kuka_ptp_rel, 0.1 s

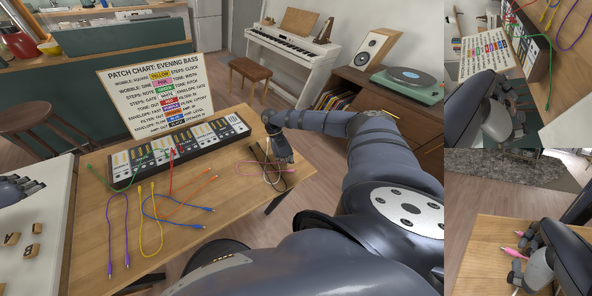R joints 67 60 -93 82 -92 109 45, 379 -469 27, -9 -39 -92, -98 22 0, 10, tips 17 29 106, 17 65 108, 6 44 74, -10 40 66, -22 40 59. L joints 101 95 -114 105 -52 33 68, 507 440 176, 69 12 -71, -18 98 0, 11, tips 18 -29 107, 17 -65 108, 6 -44 74, -10 -41 66, -22 -39 60. Torso joints 659. Base. Camera 120 -29 605, 58 -24 -78, -38 -93 0

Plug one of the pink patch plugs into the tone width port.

R: PTP_REL {A1 -0.71, A2 0.56, A3 -0.11, A4 0.25, A5 -0.01, A6 -0.83, A7 0.20}
R: GRIP(10.2)
L: PTP_REL {A1 0.01, A2 0.04, A3 0.03, A4 0.07, A5 -0.10, A6 0.00, A7 0.10}
L: GRIP(11.0)
